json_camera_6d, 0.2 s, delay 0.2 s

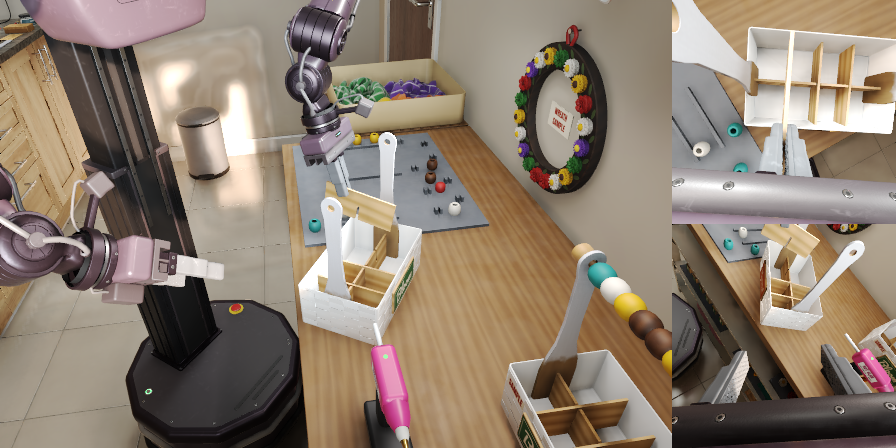R -188 68 647, 63 20 75, 78 -18 -60, 74. L 14 -66 914, 29 86 43, -45 52 -73, 3. Base. Camera 656, -5 -82 -57
{"right": {"position": [-0.188, 0.068, 0.647], "rotation": [-0.015, -0.962, 0.271, 0.778, -0.181, -0.602], "gripper": 0.074}, "left": {"position": [0.014, -0.066, 0.914], "rotation": [0.846, -0.015, -0.534, -0.450, 0.516, -0.729], "gripper": 0.003}, "base": [0.000, 0.000, 0.000]}

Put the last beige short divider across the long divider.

{"right": {"position": [-0.188, 0.067, 0.647], "rotation": [-0.014, -0.963, 0.271, 0.778, -0.181, -0.602], "gripper": 0.074}, "left": {"position": [0.037, -0.027, 0.906], "rotation": [0.898, -0.255, -0.359, -0.159, 0.573, -0.804], "gripper": 0.000}, "base": [0.000, 0.000, 0.000]}
